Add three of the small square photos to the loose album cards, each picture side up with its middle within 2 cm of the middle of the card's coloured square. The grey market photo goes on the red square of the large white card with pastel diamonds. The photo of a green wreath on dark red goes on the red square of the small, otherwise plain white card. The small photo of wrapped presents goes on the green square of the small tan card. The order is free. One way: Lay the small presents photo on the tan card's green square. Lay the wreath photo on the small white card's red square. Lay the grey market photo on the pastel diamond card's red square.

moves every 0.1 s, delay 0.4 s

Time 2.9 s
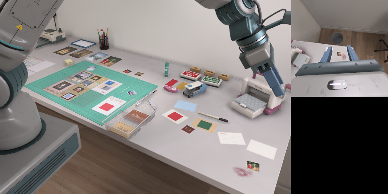C531 R584582393556580479464500407048e474496387

R500527500e502523501
R500524500e501522501
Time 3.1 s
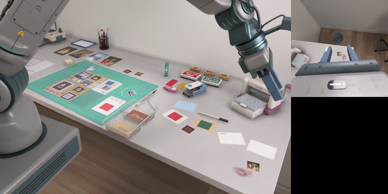C531 R584585393556580479464501407048e474499386

R500521500e500521500
R500520500e500521500
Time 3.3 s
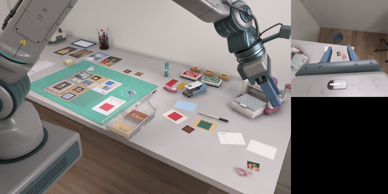C531 R584590393556580479464501407048e474503386

R500521500e500521500
R500520500e500521500
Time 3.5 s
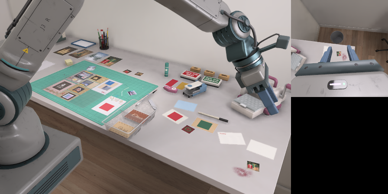C531 R584596393556580479464500407048e474508387

R499519500e499521500
R500520500e499522500
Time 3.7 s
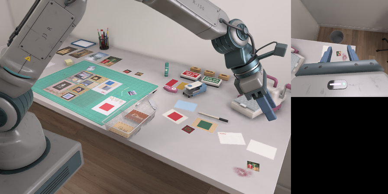C531 R584600393556580479464501407048e474512387

R500523500e500523500
R500524500e501523500
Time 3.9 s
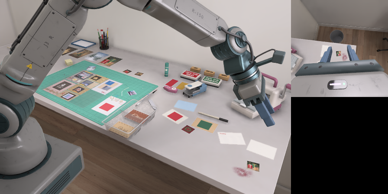C531 R584604393556580479464501407048e474517387

R499522500e500522500
R500522500e500522500
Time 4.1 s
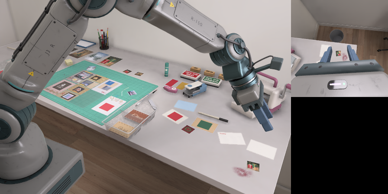C531 R584608393556580479464501407048e474521387

R500522500e501522500
R500521500e500522500
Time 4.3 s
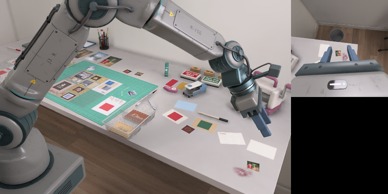C531 R584613393556580479464500407048e474526387

R500521500e500522500
R500521500e500522500
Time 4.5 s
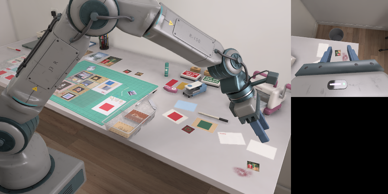C531 R584618393556580479464500407048e474531387

R500522500e501522500
R500521500e500522500
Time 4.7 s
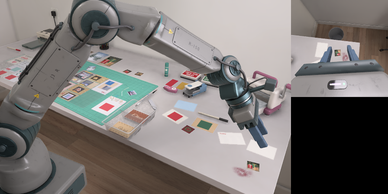C531 R584623393556580479464500407048e474535387

R500522500e500522500
R500522500e500522500
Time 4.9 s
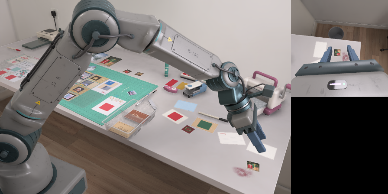C531 R584627393556580479464500407048e474540387

R500521500e500522500
R500520500e500522499
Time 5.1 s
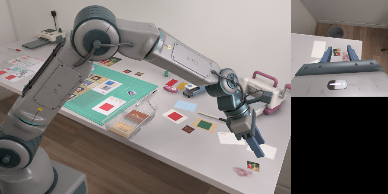C531 R584632393556580479464500407048e474544387

R500518500e499521499
R500515500e498519499
